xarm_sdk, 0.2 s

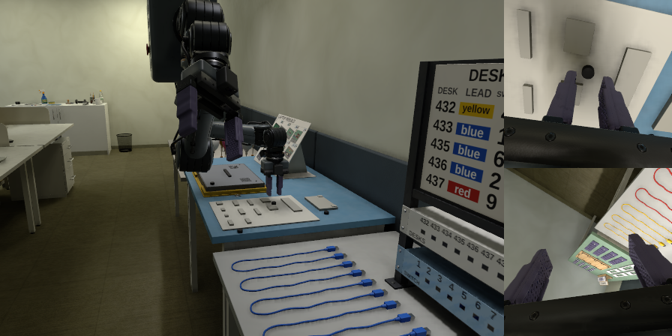R -13 -706 389, -10 -67 -74, 75 43 -49, 94. L 336 -9 56, 0 0 -100, 100 1 0, 30. Base. Camera -108 -1265 490, 26 93 -25, 96 -27 1
right.set_servo_cartesian([-13.5, -706.2, 388.9, -146.2, 27.3, 136.8])
right.set_gripper_position(850)
left.set_servo_cartesian([335.6, -8.8, 56.4, 179.8, 0.1, 90.4])
left.set_gripper_position(267)
base.move(0.0, 0.0, 0.0)

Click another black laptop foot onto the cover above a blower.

right.set_servo_cartesian([-13.6, -706.4, 389.1, -146.2, 27.3, 136.8])
left.set_servo_cartesian([335.6, -8.8, 50.4, 179.8, 0.0, 90.3])
base.move(-0.2, 0.2, 0.0)
